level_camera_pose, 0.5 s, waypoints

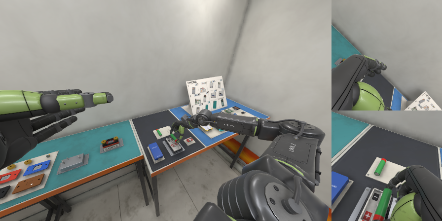R 51 475 479, -37 91 -20, -45 1 89, 40, tips 15 8 124, 15 82 126, 6 45 62, -10 42 56, -22 42 51. L -134 79 172, 58 14 80, 81 -22 -55, 96, tips 15 12 123, 21 -106 124, 4 -106 125, -13 -107 122, -28 -104 102. Camera 539, 0 52 85, 100 0 0
R513619370463591480455501589040t500500500i500500500m500500500r500500500l500500500 L467520293558514580581478445096t500500500i500500500m500500500r500500500l500500500

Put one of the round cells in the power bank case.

R512622370463591481456500590025t501515499i501486499
